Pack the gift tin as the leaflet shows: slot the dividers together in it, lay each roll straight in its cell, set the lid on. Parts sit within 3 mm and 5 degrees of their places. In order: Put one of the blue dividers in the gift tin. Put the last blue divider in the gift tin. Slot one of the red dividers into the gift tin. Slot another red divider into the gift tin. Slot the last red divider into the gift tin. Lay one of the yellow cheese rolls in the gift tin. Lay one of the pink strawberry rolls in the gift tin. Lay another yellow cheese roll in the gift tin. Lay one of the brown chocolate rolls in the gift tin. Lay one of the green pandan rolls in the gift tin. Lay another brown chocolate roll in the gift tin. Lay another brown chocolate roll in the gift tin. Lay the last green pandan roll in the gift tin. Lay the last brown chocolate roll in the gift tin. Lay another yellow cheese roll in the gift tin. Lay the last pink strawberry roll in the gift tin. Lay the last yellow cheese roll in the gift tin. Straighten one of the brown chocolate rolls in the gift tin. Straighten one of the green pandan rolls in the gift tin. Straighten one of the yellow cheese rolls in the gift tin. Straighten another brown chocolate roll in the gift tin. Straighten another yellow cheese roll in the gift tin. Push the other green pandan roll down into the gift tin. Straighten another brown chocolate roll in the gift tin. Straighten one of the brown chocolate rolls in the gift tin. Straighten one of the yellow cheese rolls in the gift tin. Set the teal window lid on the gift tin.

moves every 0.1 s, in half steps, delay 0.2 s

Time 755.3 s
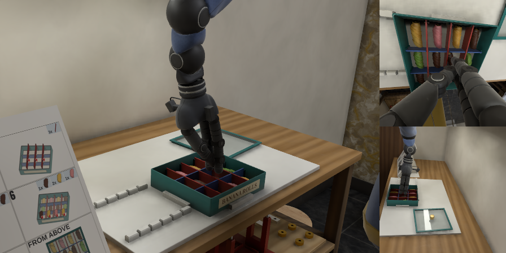C520 R516613503522598503567483573000t500527673i515530691m485528691e568462551

Rt500515486i500493500
R501500498t500517485i500493500m500489498
R504498501t500523481i500492499m500486498
R507498504t500520485i500487498m500485498
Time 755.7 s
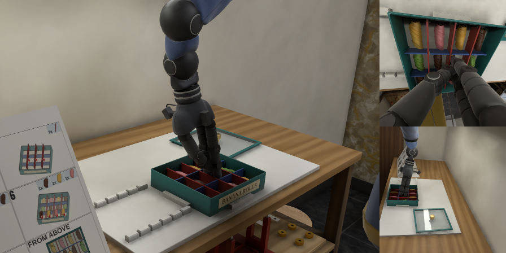C520 R515616503524597501566483573000t500525673i515528691m485529692e566465551

R506498505t500524483i500481497
R506498502t500522485i500479497m500485498
R503498500i500477496
R500494497t500521485i500476495m500485498
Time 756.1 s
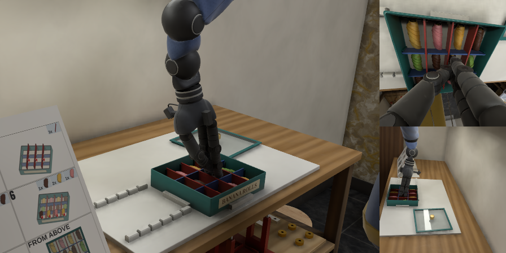C520 R516616504524597501566483573000t500523674i515527692m485527692e567464552

R498490496t500521486i500475494
R495488493t500520486i500476495
R493492489t500521486i500483497
R493498489i500484497m500484497
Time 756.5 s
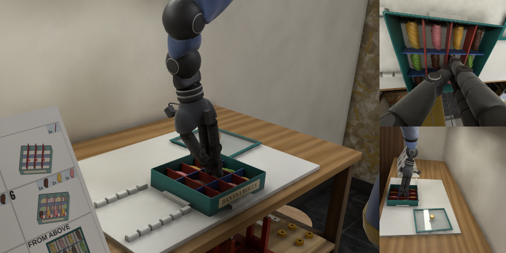C520 R517615504524597501566483573000t500523675i515527691m485527692e568464552

R495508493i500485497
R498510496t500520487
hold
R503498500
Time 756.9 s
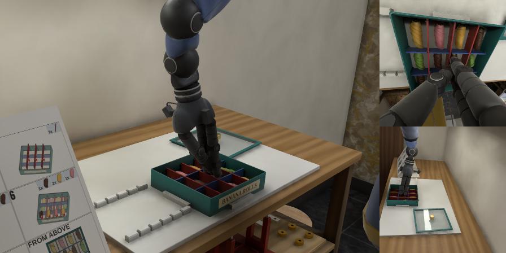C520 R515615503524597501566483573000t500523676i515527691m485528692e566464551

R504498501t500519488
R506498505
R506498505
R505498504i500483497
